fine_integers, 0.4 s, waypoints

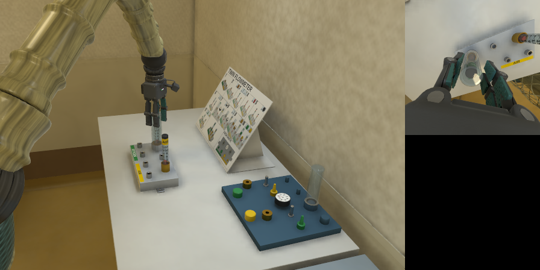R 797 86 163, 0 -1 -100, -96 -29 0, 46. Base. Camera -102 -822 743, 71 54 -45, 62 -78 3
79722,8639,16261,25238,-18647,97,4599,0,0,0

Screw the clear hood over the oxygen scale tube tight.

79793,8756,16363,30763,-6166,2,4603,0,0,1
